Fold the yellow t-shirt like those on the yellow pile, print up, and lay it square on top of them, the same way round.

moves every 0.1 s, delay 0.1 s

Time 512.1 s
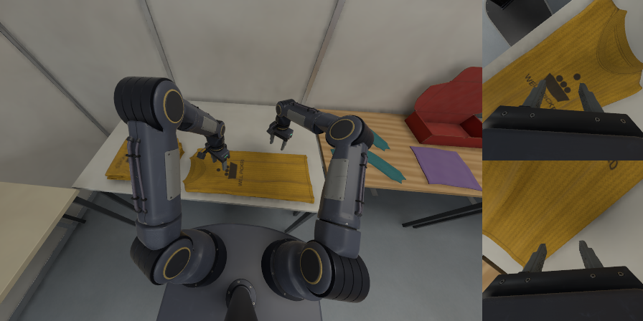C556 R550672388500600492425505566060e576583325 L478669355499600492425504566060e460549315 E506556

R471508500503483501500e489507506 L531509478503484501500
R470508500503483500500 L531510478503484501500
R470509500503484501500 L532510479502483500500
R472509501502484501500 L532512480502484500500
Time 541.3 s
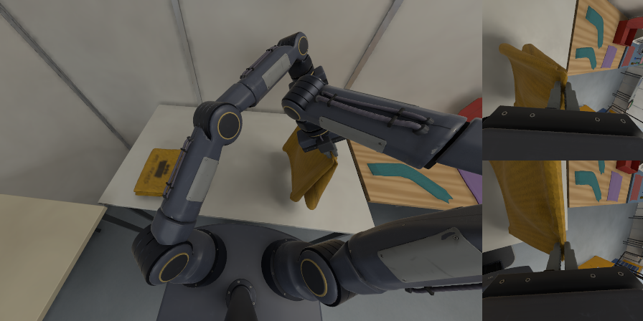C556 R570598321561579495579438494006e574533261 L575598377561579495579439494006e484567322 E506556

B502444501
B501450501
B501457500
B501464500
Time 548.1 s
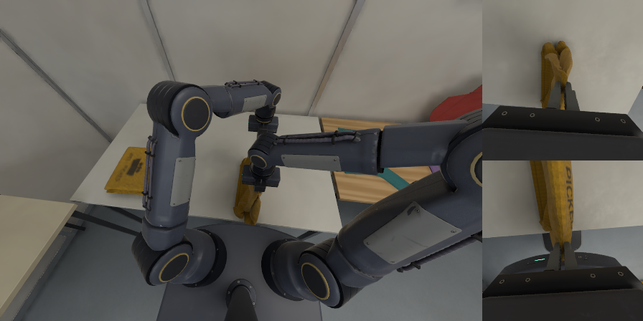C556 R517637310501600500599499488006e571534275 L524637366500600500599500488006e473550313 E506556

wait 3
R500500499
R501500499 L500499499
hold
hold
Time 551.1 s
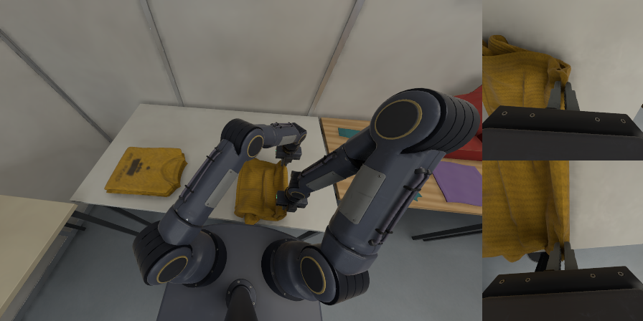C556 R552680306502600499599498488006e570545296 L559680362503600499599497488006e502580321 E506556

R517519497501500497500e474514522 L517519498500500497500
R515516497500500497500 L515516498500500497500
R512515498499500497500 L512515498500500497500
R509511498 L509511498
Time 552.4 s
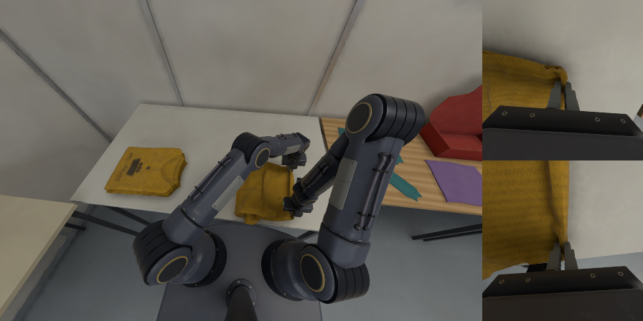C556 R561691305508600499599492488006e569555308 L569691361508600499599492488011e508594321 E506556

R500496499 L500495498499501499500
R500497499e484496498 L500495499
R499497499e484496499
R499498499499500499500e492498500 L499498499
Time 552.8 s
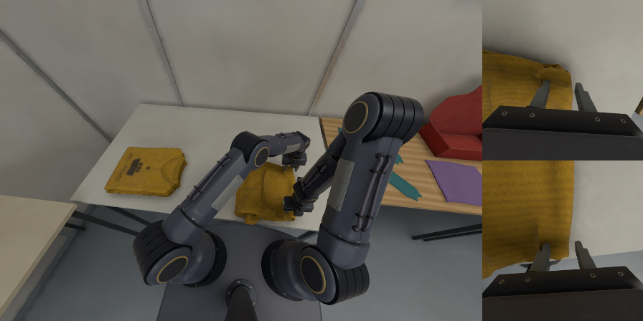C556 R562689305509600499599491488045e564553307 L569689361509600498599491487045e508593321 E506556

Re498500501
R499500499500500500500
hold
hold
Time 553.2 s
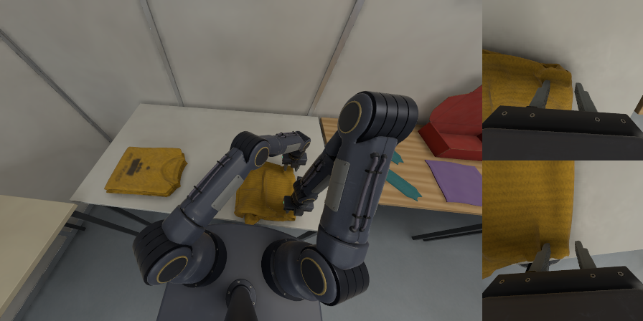C556 R562689305509600499599491488045e563552307 L569689361509600498599491487045e508593321 E506556

R499499499 L499498499
R499497499 L499496499501499501500
R499495498 L499492499
R499492498500501501500 L499488499
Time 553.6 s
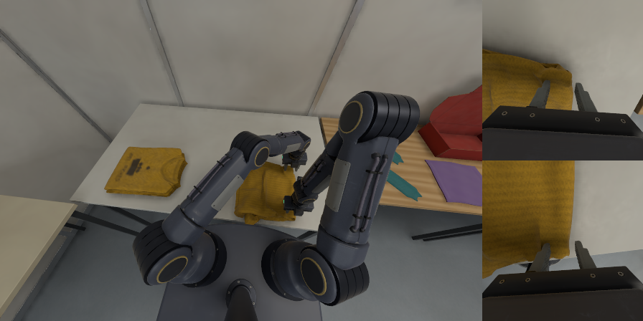C556 R562688305509600499599491488045e562552307 L569688361508600499599491488045e508592321 E506556

R499488499501502501500 L498484499
R499485500501502501500 L497480498500499499500
R498482500500502501500 L496476498
R498479500500503501500 L495475498500498500500
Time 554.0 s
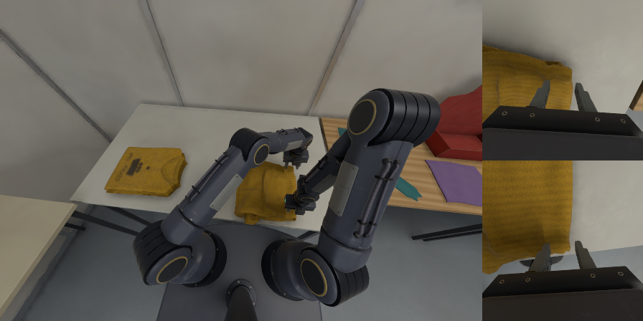C556 R562683305508600500599493486045e565547301 L569682361509600499599491489045e507587320 E506556

R497479500500505501500 L492478499499496501500
R496480502500506501500 L488482500499495500500
R495483504501507501500 L481484501499493500500
R494488506501508501500 L474485501499491501500
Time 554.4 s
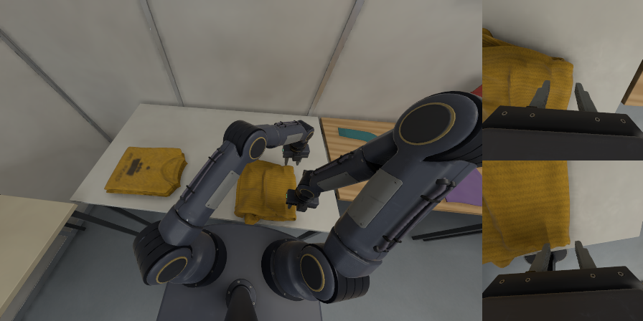C556 R561674306506600499598494479045e576542289 L565673361509600499599491494045e503580320 E506556

R490490510500510502500 L467486502499488501500
R487491514500512502500 L461487503499486501500e480475497
R485492518501513501500 L457488504499484501500
R483492521501514501500 L453489504499483501500
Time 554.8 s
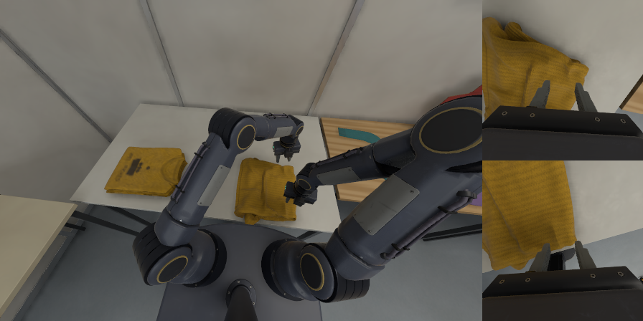C556 R557670310503600499593497465045e577540285 L552667362508600499599493511045e495569319 E506556

R481493524501516501500 L451492504499483502500
R481494525501516501500 L453494504499484502500
R480495525500516501500 L456496504499484501500
R480496526500516501500 L458497503499485501500
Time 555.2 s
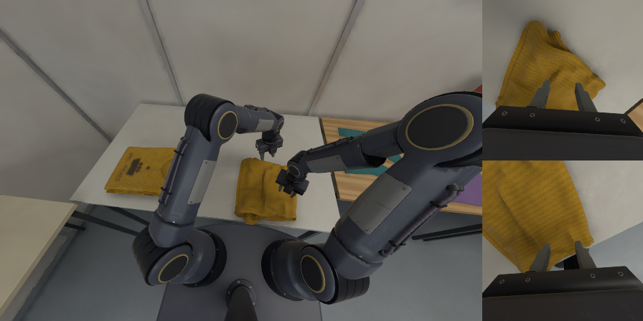C556 R550667321502600500583498444045e574541289 L532663364506600499593495536045e484560318 E506556

R480497526501516501500 L459498503499486501500
R480497525501516501500 L460499503500486501500e486491497
R481498523501515501500 L461499503500487502500
R482499521500514500500 L462499503499487501500
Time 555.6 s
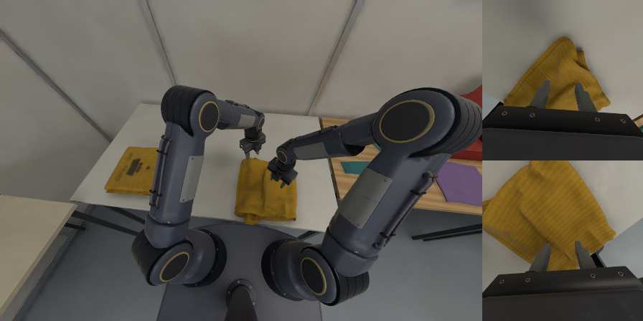C556 R542665332500600500567500426045e568543295 L515663366505600500583496556045e476554317 E506556

R483500521500514500500 L461499503499486501500
R483500521501513500500 L461499503500487501500
R483500520501513500500 L462499503500487501500
R483501520500513500500 L462499503500487501500
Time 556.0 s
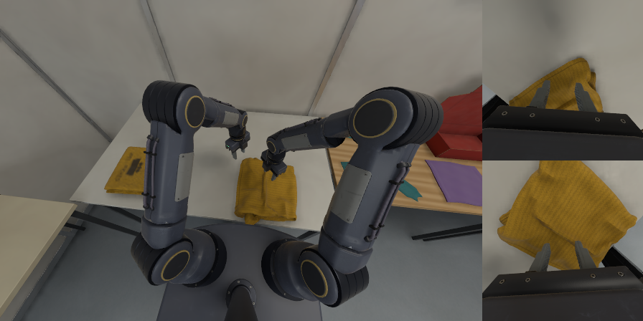C556 R534666342500600500549500413045e562546300 L498662368504600500570498571045e469551316 E506556

R482502521500513500500 L461499504500487501500
R482503520500513500500 L461500503499486501500e488498501
R482503520501513500500 L461499503499486501500e489499501
R484503519501513500500 L463499503500487501500
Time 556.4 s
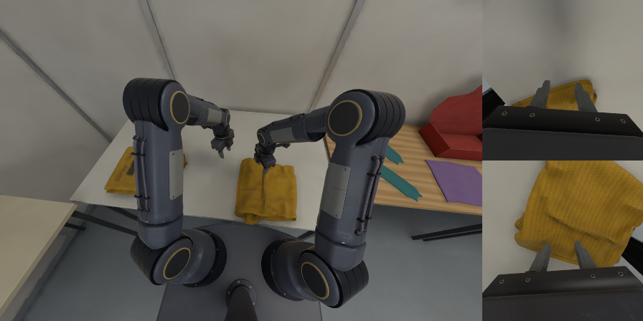C556 R527667352500600499531499405045e555551306 L481663371503600500554499584045e462550316 E506556

R483504519501513500500 L462499503500487501500
R483505520500513500500 L462499503500487501500
R483505519500512500500 L463499503500488501500
R485505517501511500500 L466499503500489501500
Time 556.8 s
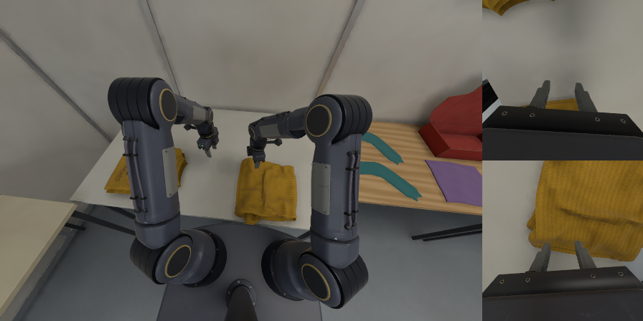C556 R519669361500600500511499401045e547556311 L464662373502600500536500593045e455549316 E506556

R486505516501510501500 L470499502500490501500
R488505513500509501500 L474499502500491501500
R490504511500507500500e494513508 L478499502500492501500
R492504509501506500500 L482499501500494501500
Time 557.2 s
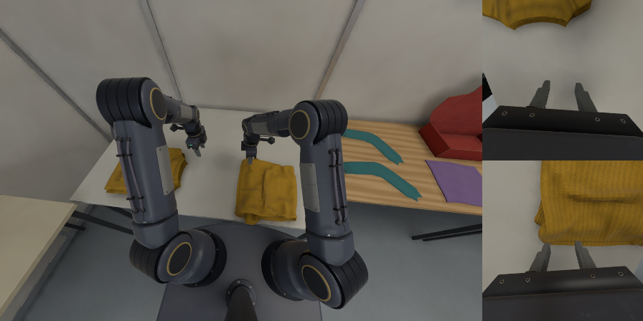C556 R513671368500600499496499400045e542562315 L451662374500600500521500598045e450550317 E506556

R494503507501505500500 L486499500501495500500
R496501504500503500500 L491499500501497500500e500501502
R498500502 L494499499500498500500
R500500501500501500500 L498499499
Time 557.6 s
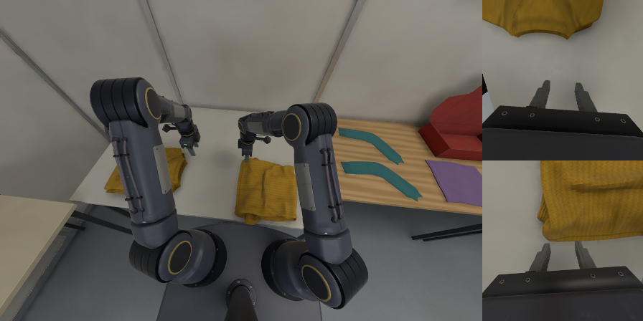C556 R510673371500600500489500401045e540565317 L444662375500600500513500599045e448550317 E506556

hold
hold
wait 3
L502499499
hold
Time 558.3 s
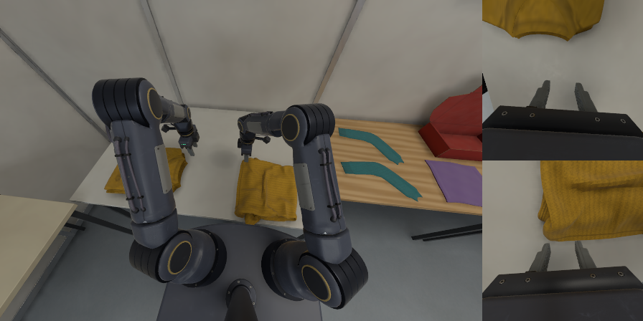C556 R510673372500600500488500401045e539566317 L444662375500600500513500599045e448550317 E506556

hold
hold
R501503500
R500507500
R499513501
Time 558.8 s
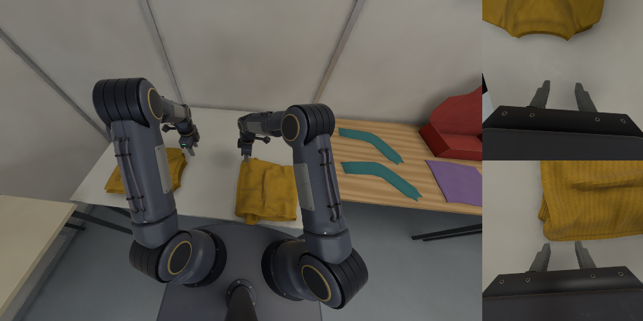C556 R510673372500600500488500401045e539566318 L444662375500600500513500599045e449550317 E506556

R498518503
R498522504501500501500
R498522504
R498523504
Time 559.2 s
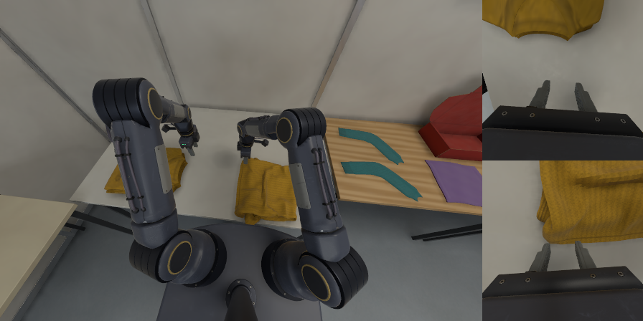C556 R509681373500600500488500401045e537571321 L444662375500600500513500599045e449550317 E506556

R498522503
R498522503
R497520503
R498515502
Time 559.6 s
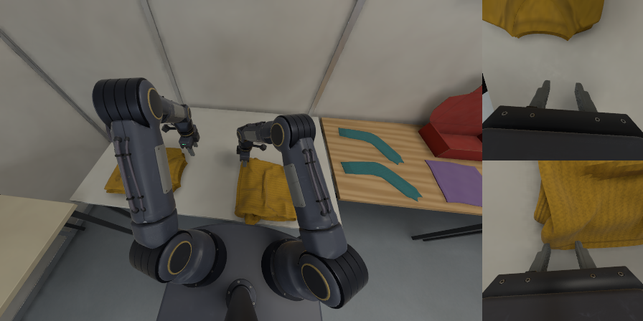C556 R508691375500600500488500401045e535579324 L444662375500600500513500599045e449550317 E506556

R499509501
hold
hold
R501499499
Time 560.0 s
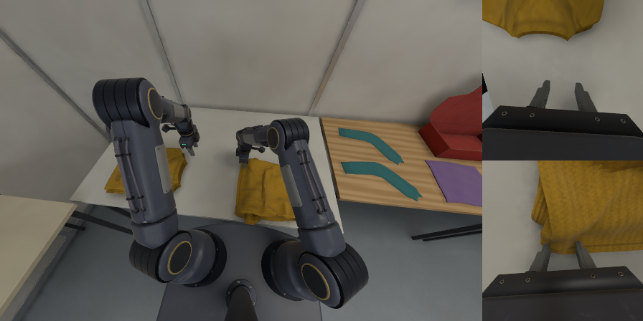C556 R507696376500600500488500401045e534583326 L444662375500600500513500599045e449550317 E506556

hold
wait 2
R501501499
R501502499
R501503499
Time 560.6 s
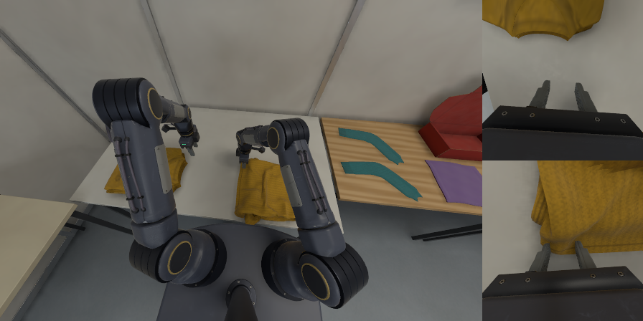C556 R507697376500600500488500401045e534583326 L444662375500600500513500599045e449550317 E506556

R500503499
R500503499
R501503499
R501503499
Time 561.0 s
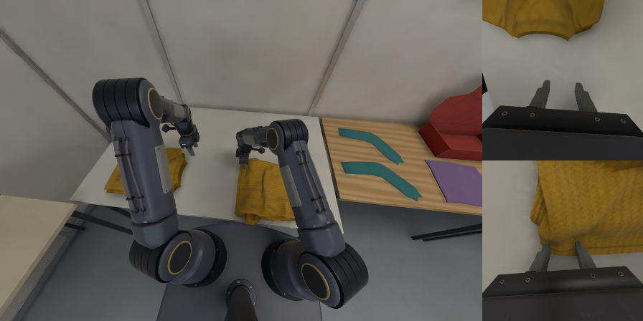C556 R507698377500600500488500401045e534584326 L444662375500600500513500599045e449550317 E506556

hold
hold
R501503499
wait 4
R501503498500500500490
R501502498500500500490
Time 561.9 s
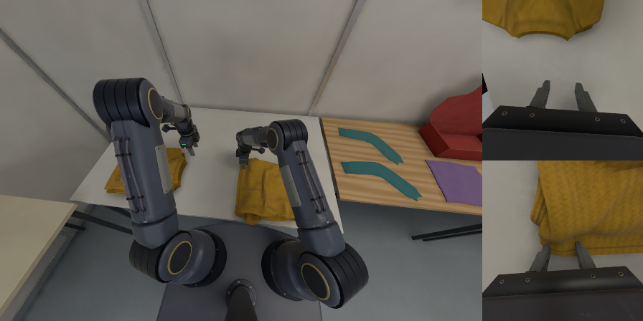C556 R507698377500600501488501401044e533585326 L444662375500600500513500599045e449550317 E506556

R501502498499500500490
hold
R501503498500500500490
R501503498500500500490
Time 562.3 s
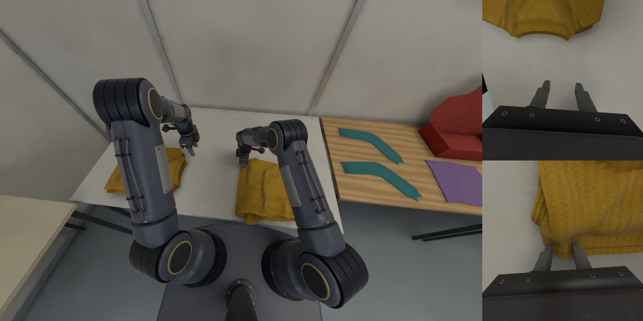C556 R507698377500600501488501401035e533585326 L444662375500600500513500599045e449550317 E506556

R501503497499500500490
hold
R501503497499500500490
R501503497499500500490
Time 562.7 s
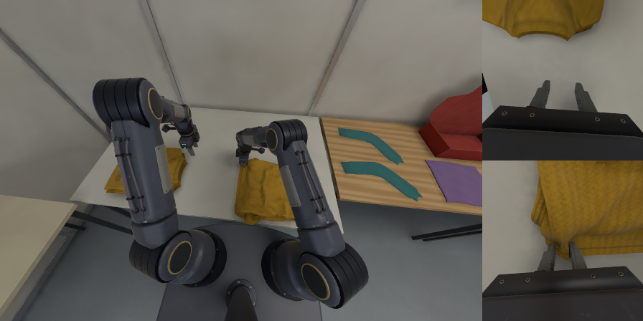C556 R507698377500600501488501401022e533585326 L444662375500600500513500599045e449550317 E506556

R500503497500500501490
R500503498500500501492
R501503498499500500494
R501503498499500500495
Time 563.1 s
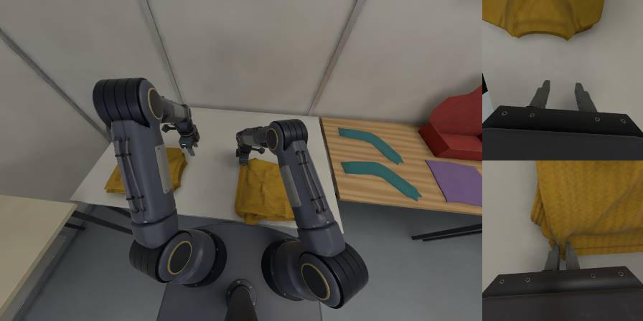C556 R507698377500600501488501401008e533584326 L444662375500600500513500599045e449550317 E506556

hold
hold
R501502498
hold
R501503498
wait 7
R501500499
R502500498499499500500
R502497498500498500500
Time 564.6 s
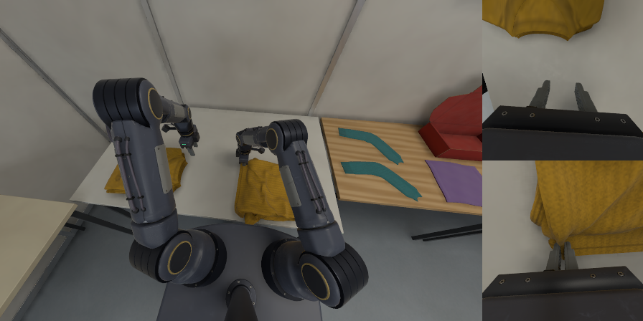C556 R507698377500600500488500401006e533585326 L444662375500600500513500599045e449550317 E506556

R503492498500497500500
R503486498500496500500
R504482498500494500500
R504479497500492500500
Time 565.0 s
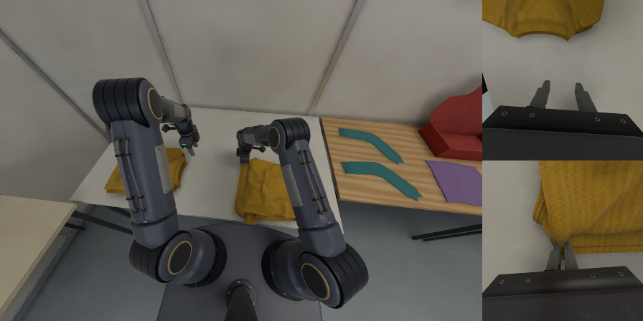C556 R508695376500600500492500400006e535582325 L444662375500600500513500599045e449550317 E506556

R506477497500492500500
R507476497500491500500
R508477497500490500500
R508479497500490500500
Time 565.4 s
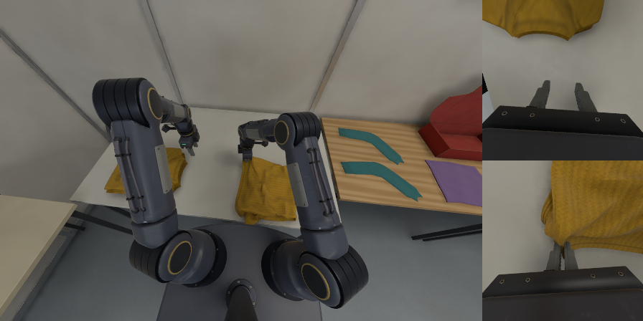C556 R510685375500600500504500400006e538575323 L444662375500600500513500599045e449550317 E506556

R508480497500489500500
R509480497500488500500
R510481496499488500500
R510481496500488500500
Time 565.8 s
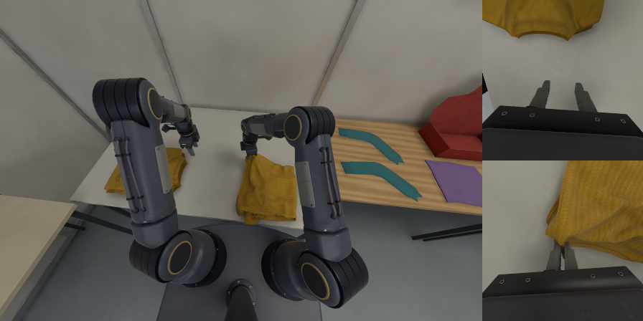C556 R514677374500600500521500402006e543569320 L444662375500600500513500599045e449550317 E506556

R511480496500487500490
R513480496500486500500
R514480496500485500500
R514481495500485500500
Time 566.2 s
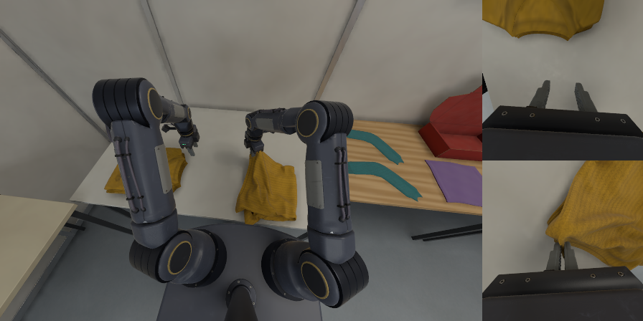C556 R519668373500600500540500408006e549563317 L444662375500600500513500599045e449550317 E506556

R516481495500484500500
R516481495500484500500
R516481496500484499500
R517482496499483499500
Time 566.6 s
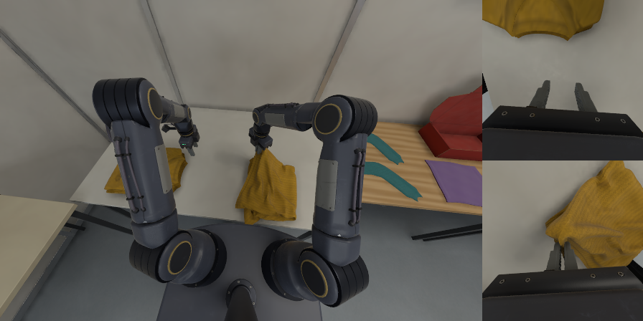C556 R525660371500600500560501420005e555558313 L444662375500600500513500599045e448550317 E506556

R517483495499483500500e520495494
R519484495500483500500
R519485495500483500500
R518486495500482500500 L500500499
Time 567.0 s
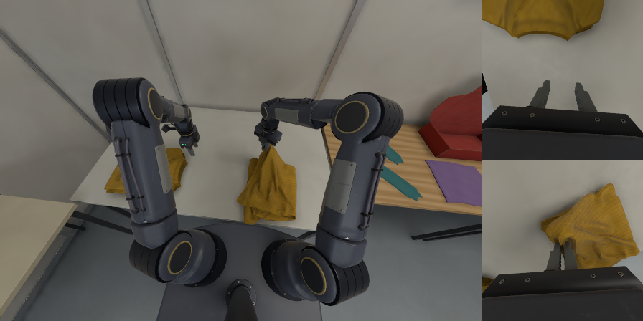C556 R532653370500600500578500438005e563555309 L444662375500600500513500599045e448550317 E506556

R518487496500482500500
R519488496500483500500
R519490496500483500500
R519492496500482500500
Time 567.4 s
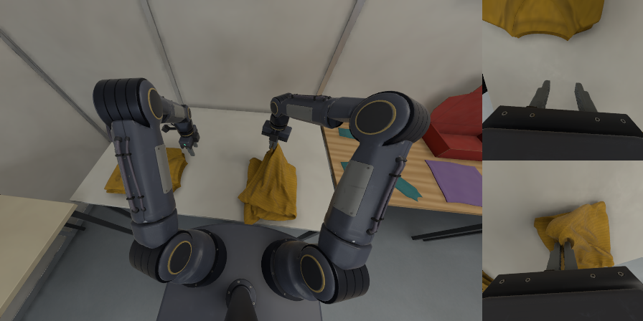C556 R540648368500600500592500460005e570552305 L444663375500600500513500599045e448551317 E506556

R518494496500482500500
R518495496500483500500
R519496496500483500500
R518497497500483500500
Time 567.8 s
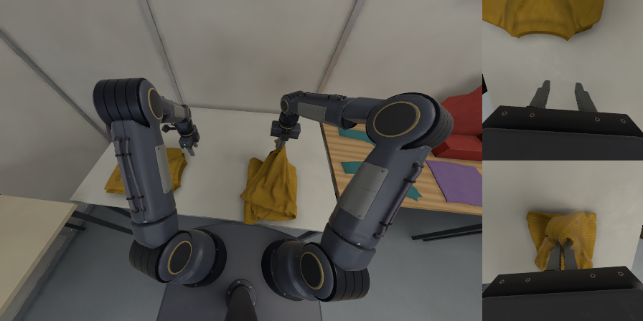C556 R548645367500600500599500486005e576551302 L444663375500600500513500599045e448551317 E506556

R518498497500484500500
R519498496500483500500
R519497496500483500500
R519497497500483499500
